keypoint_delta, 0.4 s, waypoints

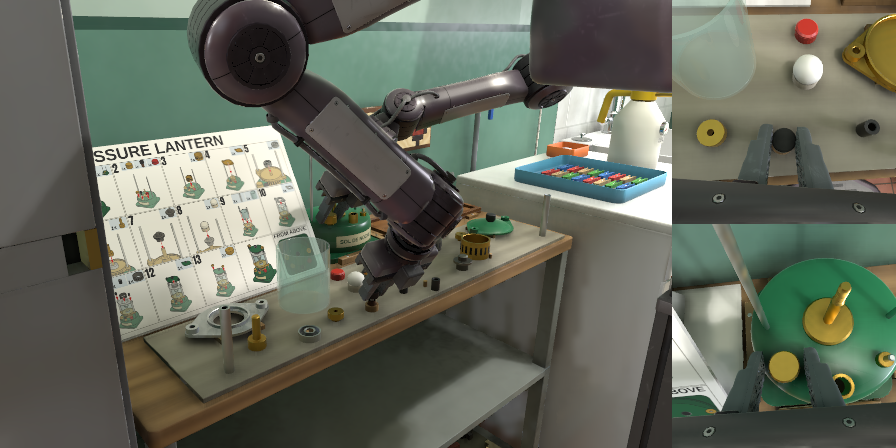R -12 342 1030, -37 81 46, 78 -1 63, 34. L 60 388 785, -32 81 49, 84 0 54, 20. Base. Camera 433, 0 33 94, 100 0 0

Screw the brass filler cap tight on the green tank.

R527500556490500368406501408 L499501500497500498505500504 B500500500
